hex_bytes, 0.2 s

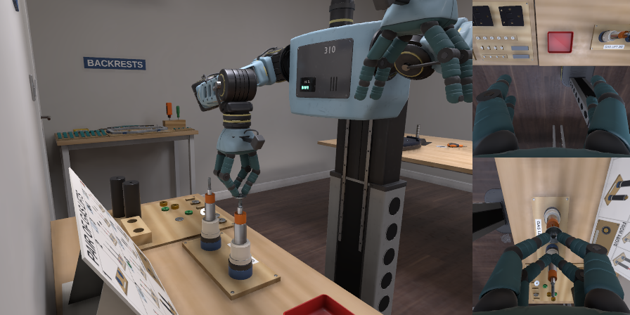R 1 211 666, 0 100 0, -85 0 -52, 8, tips 18 -9 131, 19 16 131, -19 6 130, -19 -5 130. L 242 4 447, 0 100 0, -51 0 86, 112, tips 19 66 131, 19 -66 131, -19 -66 131, -19 66 131. Base. Camera 416, 0 21 98, 100 0 0

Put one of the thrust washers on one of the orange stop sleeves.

801801879800800800FFF800800800800800800800800800800800800800800800800800800000800800800800800800800800800800800800800800800
